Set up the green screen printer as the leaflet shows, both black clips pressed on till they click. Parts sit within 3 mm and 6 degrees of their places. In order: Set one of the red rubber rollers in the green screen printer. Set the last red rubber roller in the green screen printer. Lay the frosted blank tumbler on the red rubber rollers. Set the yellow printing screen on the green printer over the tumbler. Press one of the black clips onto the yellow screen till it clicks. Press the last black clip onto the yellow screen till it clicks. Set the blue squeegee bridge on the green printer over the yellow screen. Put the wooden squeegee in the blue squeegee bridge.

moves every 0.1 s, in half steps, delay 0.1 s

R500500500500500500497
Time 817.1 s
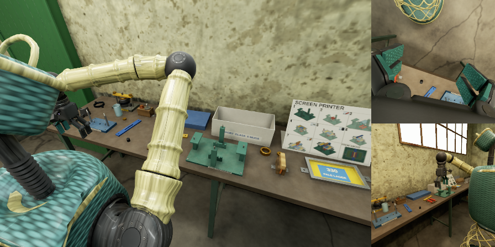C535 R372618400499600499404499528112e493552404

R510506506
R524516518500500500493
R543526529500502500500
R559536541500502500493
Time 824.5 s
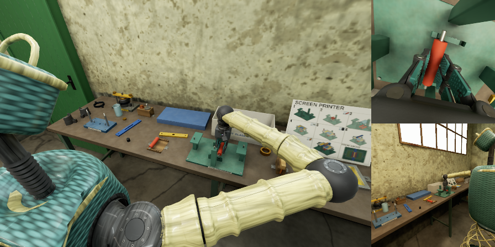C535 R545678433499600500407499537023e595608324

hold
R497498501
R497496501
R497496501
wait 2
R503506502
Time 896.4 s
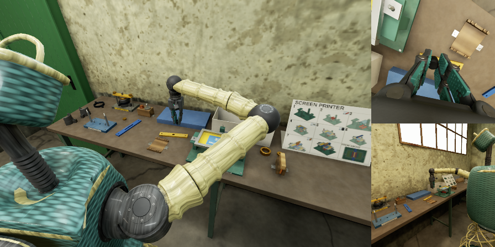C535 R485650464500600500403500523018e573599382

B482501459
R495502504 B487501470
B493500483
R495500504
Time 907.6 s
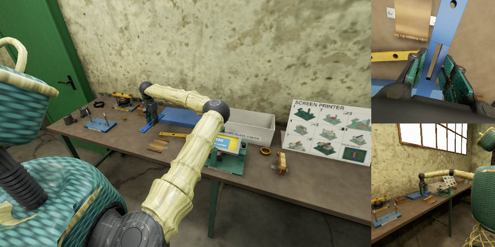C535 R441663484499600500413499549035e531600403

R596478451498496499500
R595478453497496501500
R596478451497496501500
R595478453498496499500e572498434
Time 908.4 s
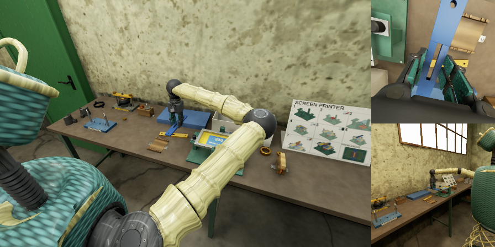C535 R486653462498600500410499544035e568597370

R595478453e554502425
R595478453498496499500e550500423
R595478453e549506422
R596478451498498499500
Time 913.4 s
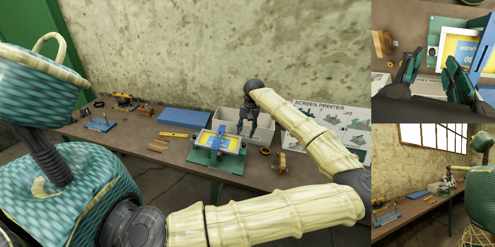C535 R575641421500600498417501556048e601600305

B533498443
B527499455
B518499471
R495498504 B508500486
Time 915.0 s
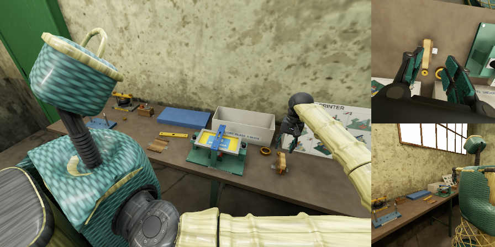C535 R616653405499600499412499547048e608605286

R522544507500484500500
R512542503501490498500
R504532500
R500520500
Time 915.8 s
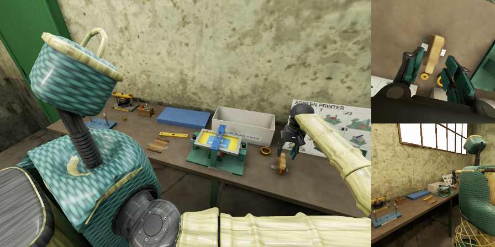C535 R621665406499600499407500537048e608608287

hold
R499520502e502514501
R497540501
R498546499
R500540500
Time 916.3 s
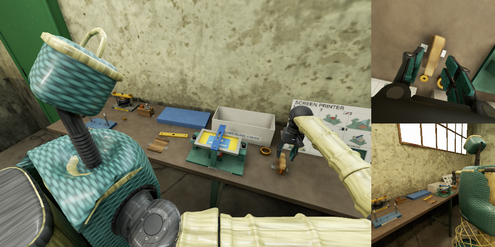C535 R620669406499600499407500537048e609611287

R497534501
R497526501
R500514500
hold
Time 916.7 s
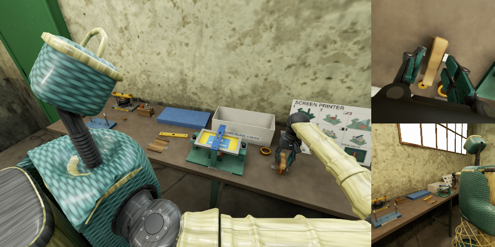C535 R620677406499600499407500537048e609613287

hold
R497498501500500500460
R497498501500500500460
R499498502500500500460
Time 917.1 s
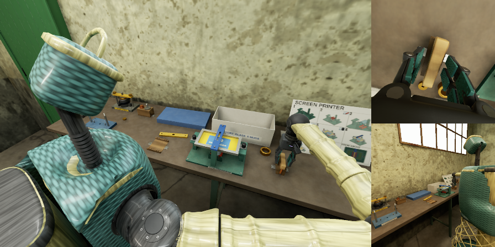C535 R620677406499600499407500537036e609613287

R500498500500500500475
hold
hold
hold
hold
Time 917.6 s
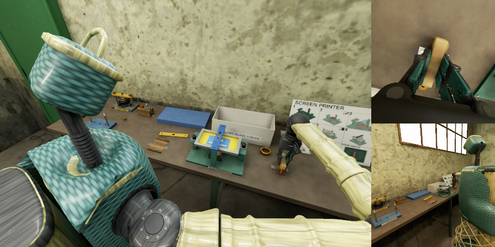C535 R621677406499600499407500537021e609613287

R497478501
R497456501
R496432502
R491416504e498476503
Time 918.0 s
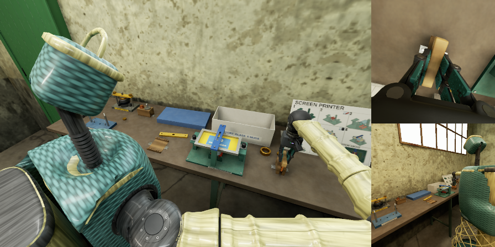C535 R621671406499600499407500537021e609611287

R476410509e498474511
R457416516e498474518
R433432524497500501500
R416452533496500502500
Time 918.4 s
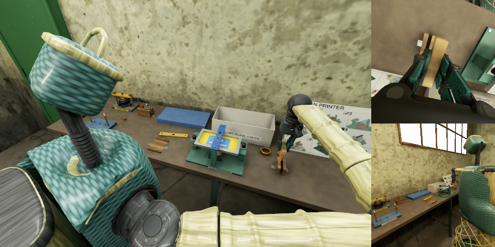C535 R611651410499600499407500537021e608604290

R407466536496500502500
R407472536
R405474535497500501500
R405474535e495482553
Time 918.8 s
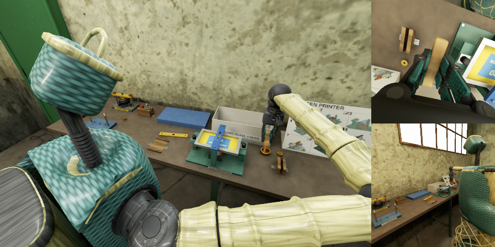C535 R594645417498600497407500537021e608600298

R407474536498500503500
R407474536498500503500
R407474536496500502500
R404474537
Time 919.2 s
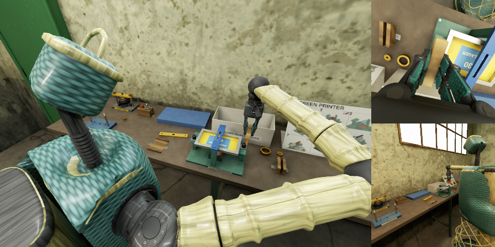C535 R573639425497600495407500537021e606595310

R404474537e485480566
R408476535499500502500
R416480533498500503500
R425484529
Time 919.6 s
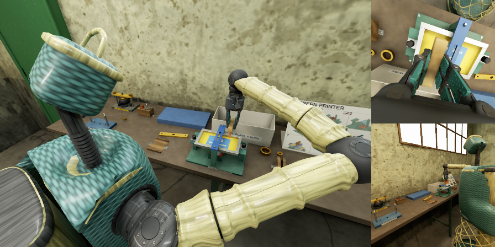C535 R552634432497600493407500537021e603589325

R444502522499500502500
R463522515
R481530507
R494522501
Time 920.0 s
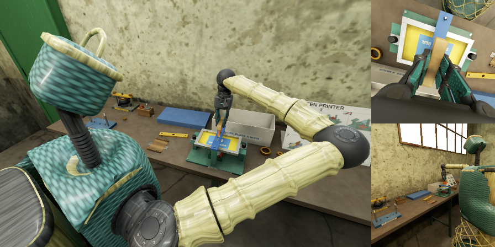C535 R541637437496600492407499537021e599587335

R498510499
hold
hold
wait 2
R500500500
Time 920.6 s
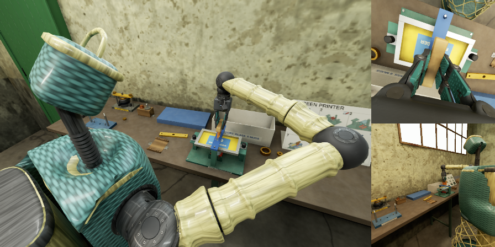C535 R541638437496600492407499537021e600588335

hold
hold
R500498500
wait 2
R497506501498500499500
R494512501
R496512502
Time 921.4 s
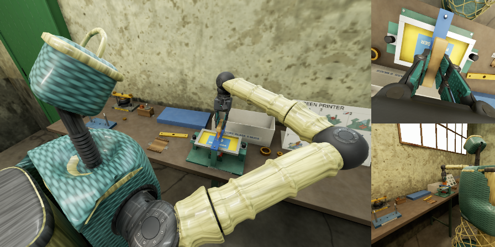C535 R541639437496600492407499537021e600588335

R499510502
R500508500
R501508503
R499508502501500498500
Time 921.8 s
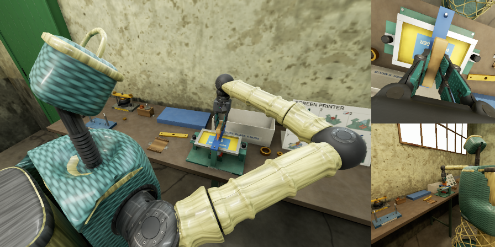C535 R541641437496600491407500537021e600589336

R498510499504500498500
R498516496507500497500
R497522493509500496500
R497526493508500498500e508520486
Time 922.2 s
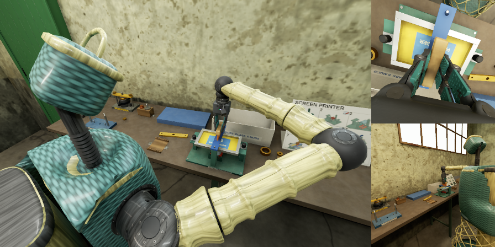C535 R541644437498600494407500537021e600590335

R499528497506500499500
R498526499
R498520499501500498500
R500512500
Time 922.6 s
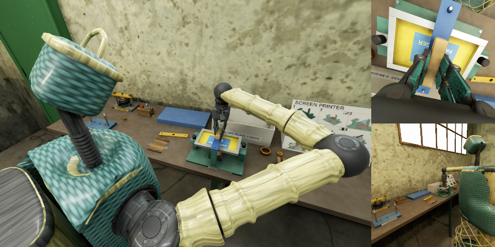C535 R540651436499600498407500537021e602594333

R500506500
hold
hold
hold
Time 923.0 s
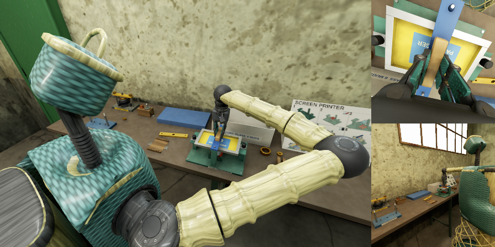C535 R540652436499600499407500537021e602594333

R499500502500500500513
hold
hold
hold
hold
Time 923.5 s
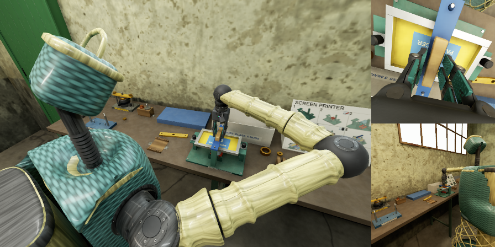C535 R540652436499600499407500537034e602594333

hold
R498482499
R498462499
R497442498
R497428493500500500511
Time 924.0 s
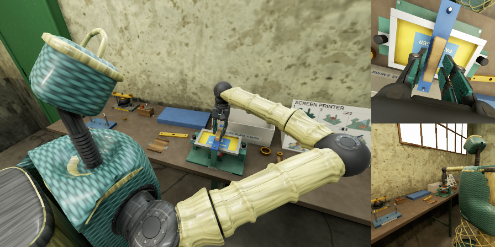C535 R540645436499600499407500537034e601591332

R493422481
R487422468500500500519e497470479
R482432461
R483448459500500500510
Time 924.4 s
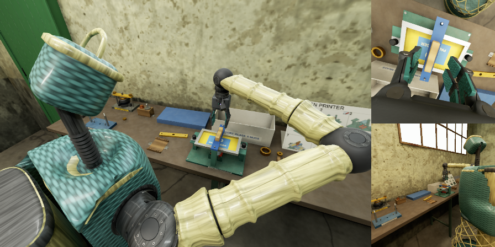C535 R538628430499600499407500537058e600583328

R485460463
R487468468497500501503
R491476480
R493486489
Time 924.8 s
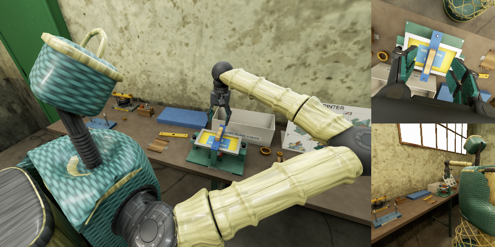C535 R535621423499600499407500537070e600580324

R497494493
hold
hold
hold
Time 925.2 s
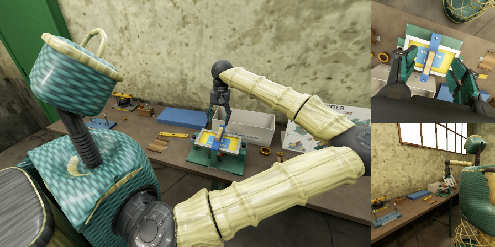C535 R535620422499600498407500537070e600579323

hold
hold
hold
hold
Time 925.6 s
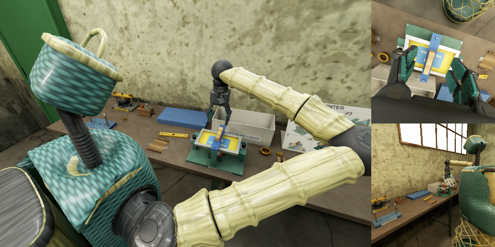C535 R535620422499600498407500537070e600579323

hold
hold
hold
hold
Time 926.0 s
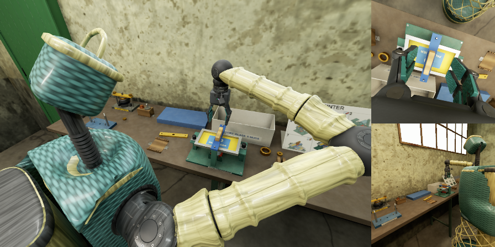C535 R535620422499600498407500537070e600579323

done
